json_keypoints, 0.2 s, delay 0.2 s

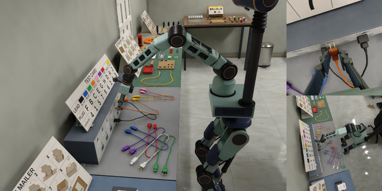R 673 26 124, 34 0 -94, -1 -100 0, 26. Base. Camera 260 1380 968, 16 -86 -48, -99 -15 -7
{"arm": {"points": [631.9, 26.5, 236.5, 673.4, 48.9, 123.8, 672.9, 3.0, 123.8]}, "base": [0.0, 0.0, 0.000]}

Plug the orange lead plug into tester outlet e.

{"arm": {"points": [642.1, 26.0, 236.5, 683.8, 35.5, 123.9, 683.6, 15.4, 123.9]}, "base": [-0.1, 0.0, 0.000]}
